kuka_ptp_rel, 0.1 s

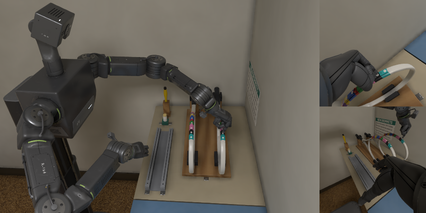R joints 52 55 -78 133 -112 43 -135, 318 -21 288, -44 41 -80, 74 67 -6, 81, tips 13 -10 103, 18 89 104, 3 90 105, -11 90 102, -24 88 86. L joints 78 31 -87 72 51 -59 56, 679 172 283, 0 0 -100, -100 -8 0, 0, tips 17 -37 68, 15 -40 105, 5 -37 62, -9 -34 56, -18 -33 50. Torso joints 889. Base. Camera 683 -836 1097, -23 80 -56, 97 22 -8

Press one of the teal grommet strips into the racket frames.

R: PTP_REL {A1 0.01, A2 -0.08, A3 -0.01, A4 -0.08, A5 0.01, A6 0.02, A7 -0.01}
L: PTP_REL {A1 -0.36, A2 -0.43, A3 -0.09, A4 -0.45, A5 -0.33, A6 0.30, A7 0.24}
